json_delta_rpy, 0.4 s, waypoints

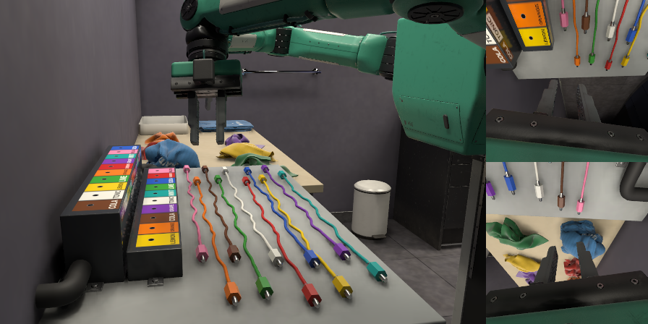R 641 -338 208, 4 -42 -91, 97 23 -6, 30. L 671 222 218, 5 42 -91, -97 23 5, 30. Base. Camera 727 880 335, -16 -96 -23, -99 17 0

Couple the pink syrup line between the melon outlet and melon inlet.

{"right": {"position": {"x": 42.7, "y": -37.5, "z": -13.5}, "rotation": {"roll": -2.8, "pitch": -4.0, "yaw": -13.0}}, "left": {"position": {"x": 6.9, "y": -19.8, "z": -22.7}, "rotation": {"roll": 2.8, "pitch": -3.9, "yaw": 13.1}}}
